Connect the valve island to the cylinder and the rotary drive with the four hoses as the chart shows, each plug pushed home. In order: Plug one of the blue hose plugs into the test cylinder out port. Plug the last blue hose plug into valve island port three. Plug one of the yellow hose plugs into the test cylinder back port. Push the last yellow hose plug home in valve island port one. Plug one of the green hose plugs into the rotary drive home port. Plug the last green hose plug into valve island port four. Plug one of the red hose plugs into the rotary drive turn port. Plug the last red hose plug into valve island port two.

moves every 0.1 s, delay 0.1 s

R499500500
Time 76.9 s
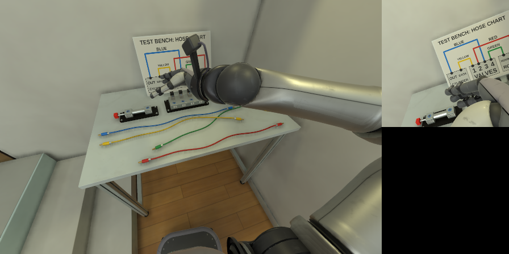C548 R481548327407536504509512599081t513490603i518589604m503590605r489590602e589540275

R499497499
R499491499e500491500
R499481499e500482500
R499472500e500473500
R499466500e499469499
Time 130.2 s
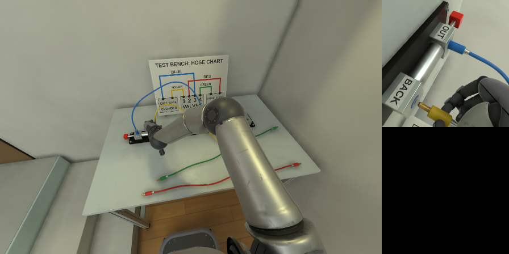C548 R456629367521550584404495528002t515527590i516546592m505537553r491536547e520554304

R500504499
R500503499
R499502498
R499502497
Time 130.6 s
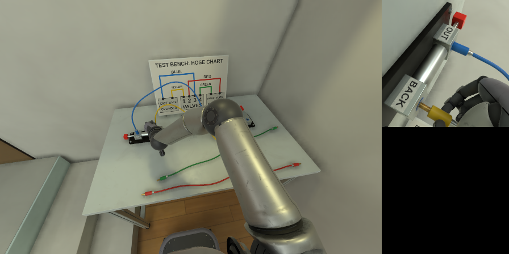C548 R456630367521550584404494528002t515527590i516546592m505537553r491536547e519556305

R499504497
R499505497
R499505498
R500504498
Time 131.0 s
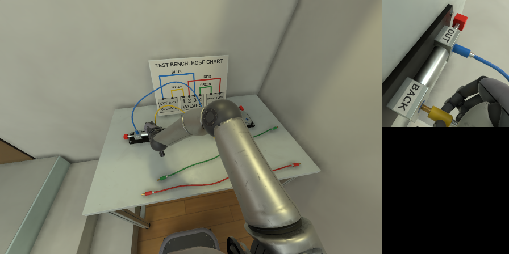C548 R456631367521550584404494528002t514527590i516547592m505537553r491536547e519556305

hold
hold
Rt505522486i505479484
R500503498500500501500
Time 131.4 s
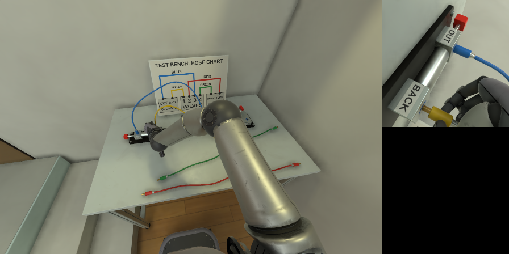C548 R456631367521550584404494528002t514527590i516547592m505537553r491536547e519557305

R500504498501500503500
R501506497501500504500
R501509497501500504500
R502511498500500503500
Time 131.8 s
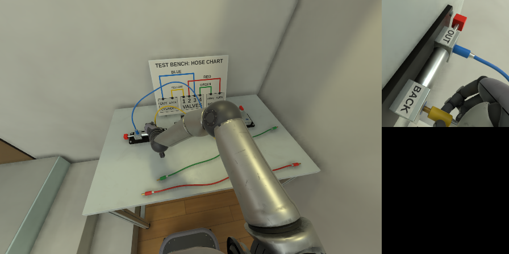C548 R456632367520549585404491528002t514527590i515547592m505537553r491536547e519557305

R502513498500500503500
R502516498
R503519499500499502500
R503519499500499502500
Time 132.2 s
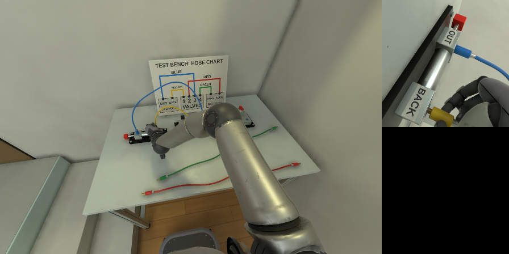C548 R456633367518549585405487528002t513528589i515547592m505537553r491536547e520560307

R503517499500499503500
R502510499499500500500
R499502499497500494500t506521487i506476482
R497499499496500491500
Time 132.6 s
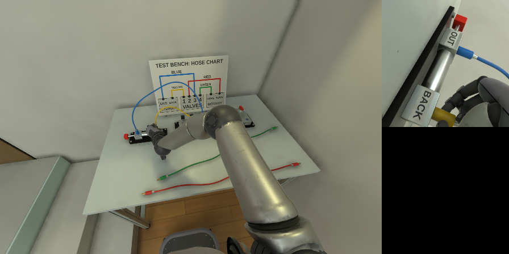C548 R456635367517548586405484527001t512529589i515548592m505537553r491536547e521562308

R497498499
hold
hold
hold
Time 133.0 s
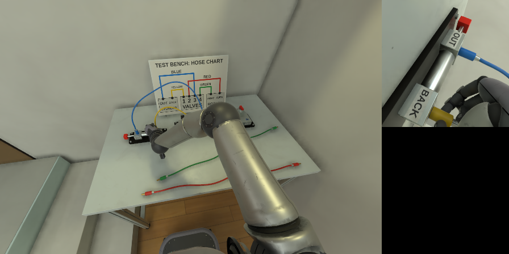C548 R456634366520550584404492528002t513528590i515547592m505537553r491536547e519559305

hold
R500499499
R500497499t503518490i504482487
Rt501506497i501493496e503500501
Rt500499500i500501500
Rt500498500i500502500
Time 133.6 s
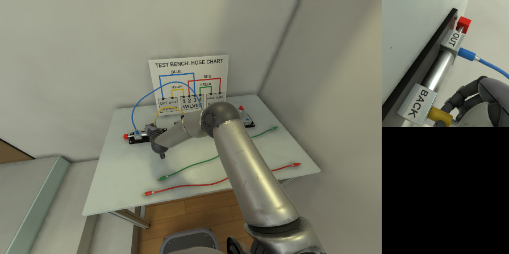C548 R456634366520550584404492527002t513527590i515547592m505537553r491536547e519558305

Rt500497500i500503500
Rt500496500i500503499
Rt500491501i499510499m500499504r500499504
Rt500494500i499509499m500499506r500498505
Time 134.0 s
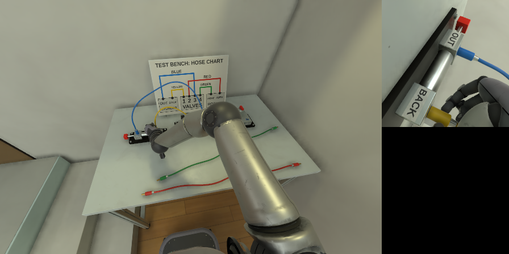C548 R456633366520550584404492527009t514523590i515551592m505537553r491536547e519558305

Rt500498500i499506500m500498506r500498506
Rm500500505r500499505
Rt501502500m500500504
Rm500501503r500500503
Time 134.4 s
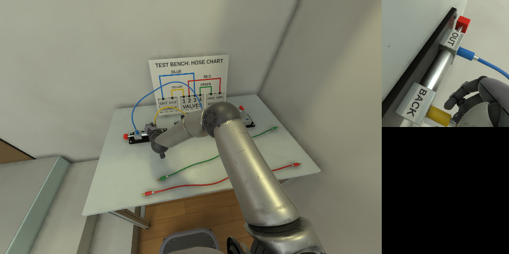C548 R456633366520550584404492527016t513519591i514559592m505536559r491534553e519558305

R500499499
R499497496m500501502
R498495490
R497489480
R497484468500501500500
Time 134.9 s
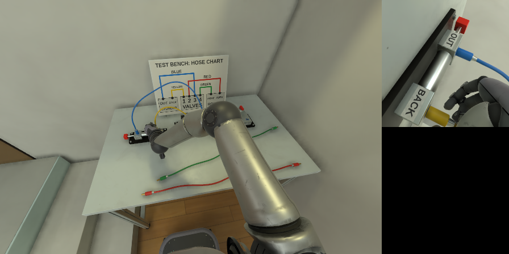C548 R456633366520550584404492527015t514520591i514559592m506537562r491534556e519558305

R502478458499505501500
R508474451498510502500e502470489
R517473451496515504500
R524474455495520505500
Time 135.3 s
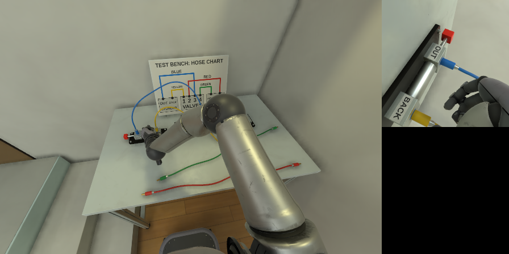C548 R456628356522550584405492530015t514520591i514559592m506537563r491534556e519550302

R531476461495523506500
R536478467495524506500
R541480471495524506500
R545482475495524506500e523485497
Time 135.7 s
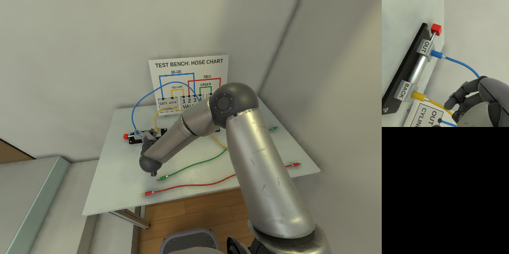C548 R465620341537557574415488551015t514520591i514559592m506537563r491534556e522542300

R549483478495525506500
R551484481495525506500
R554485484494525506500
R557487485494525506500
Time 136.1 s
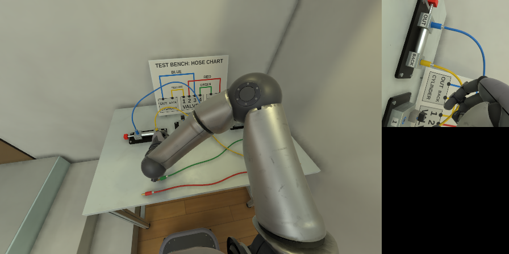C548 R478615334548563561430486570015t514520591i514559592m506537563r491534556e530537298

R560488488494525506500
R562489490495525506500e547493493
R563491495495525506500e551496492
R564492498495525507500e555499490
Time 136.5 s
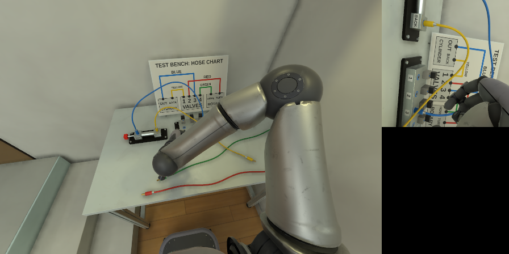C548 R499611329558570541454487588015t514520591i514559592m506537563r491534556e542533297

R565494503495525507500e557502487
R567496505495524506500
R569499507495523506500
R571502506495522505500
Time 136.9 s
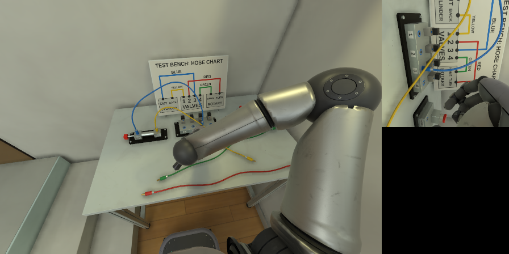C548 R520609329561577521480490597015t514520591i514559592m506537563r491534556e560534293

R571505503495521505500
R571509499495520505500e558522471
R570513493496519505500
R567518487496517504500
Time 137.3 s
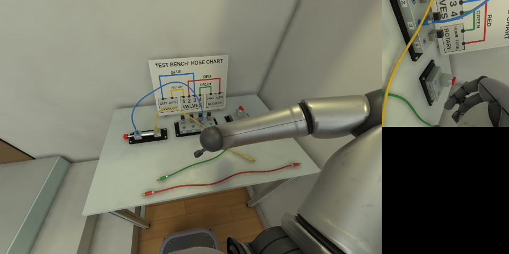C548 R542610330559581502504495600015t514520591i514559592m506537563r491534556e578538285

R559524483497515504500
R548529483497512503500
R533529487498508502500
R521526492
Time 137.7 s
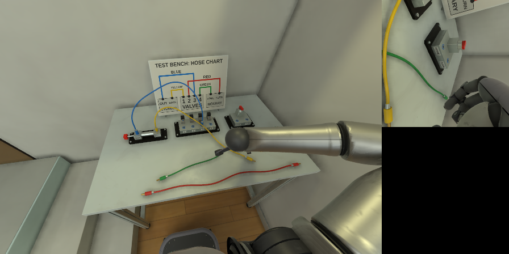C548 R562617326554584489521499598015t514520591i514559592m506537563r491534556e594548275

R510517496
R504509498
hold
hold
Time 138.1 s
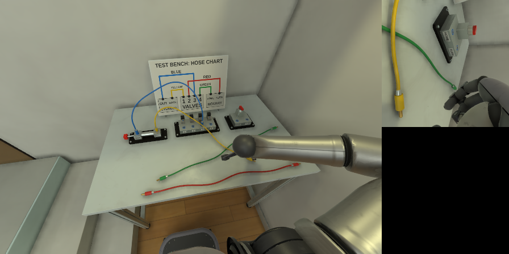C548 R567624323552584486525501597015t514520591i514559592m506537563r491534556e597552272

R499500500
hold
R501503502500502499500
R504508505501505499500
R507515508501510499500
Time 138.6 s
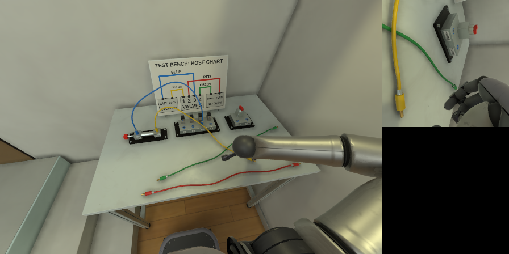C548 R568625324553584486526501597015t514520591i514559592m506537563r491534556e597552273

R509523510501516500500
R509531509500519500500e484508528
R507538508500519500500
R505540505500515500500
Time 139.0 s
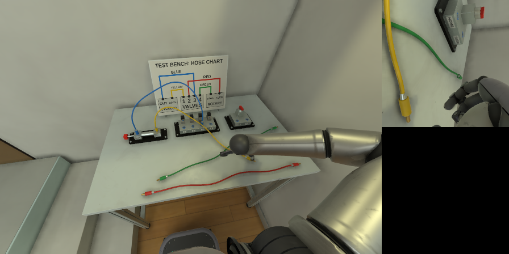C548 R571632326550584478541500591015t514520591i514559592m506537563r491534556e593553279

R503536503
R501528501
R500521500501501500500
R499514499
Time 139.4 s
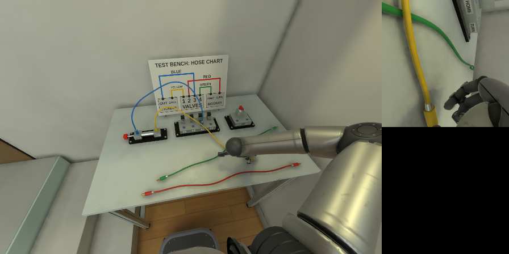C548 R572643327548584472550500586015t514520591i514559592m506537563r491534556e588556287

hold
R499503500
hold
Rt500505500i501495500
hold
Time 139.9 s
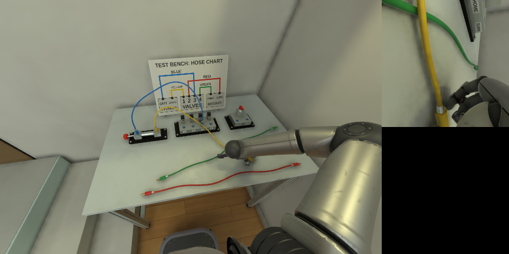C548 R572646327547584473550499586015t514520591i514559592m506537563r491534556e587558289

Ri500494500
Ri500495500
Ri500495500
Rt500501500i501495500
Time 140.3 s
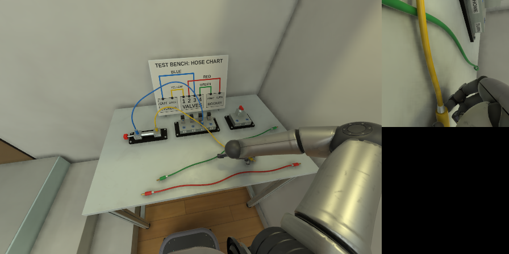C548 R572646328547584473550499586008t514525591i515553592m506537563r491534556e587558289

Rt500502500i501495500
Rt500503500i500495500
Rt500501499i500498499m500500499r500500499
Rt501504497i501496497m500500497r500500498
